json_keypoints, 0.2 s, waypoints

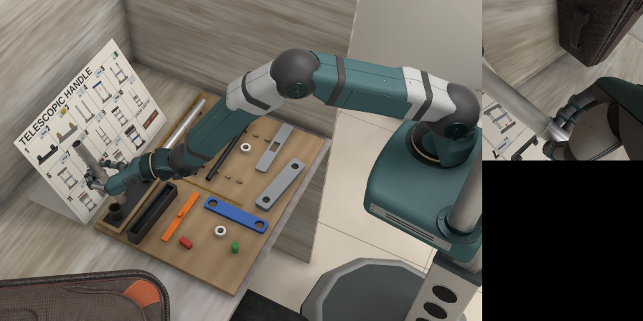R 721 402 221, 96 -8 -26, 4 99 -16, 18, tips 16 29 124, 22 62 126, 5 63 125. Base. Camera -82 989 1456, 34 -51 -79, -83 -56 1
{"arm": {"points": [605.7, 411.7, 251.8, 720.6, 383.2, 224.1, 722.1, 421.0, 217.9], "thumb": [15.7, 29.2, 124.2], "index": [22.1, 61.8, 125.7], "middle": [4.5, 63.3, 124.8]}, "base": [0.0, 0.0, 0.000]}

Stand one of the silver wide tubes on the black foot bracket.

{"arm": {"points": [610.0, 424.2, 247.4, 726.2, 405.2, 221.4, 726.6, 428.3, 216.9], "thumb": [17.8, 45.2, 119.2], "index": [20.9, 49.7, 121.7], "middle": [3.8, 59.0, 123.0]}, "base": [-0.1, 0.0, 0.000]}
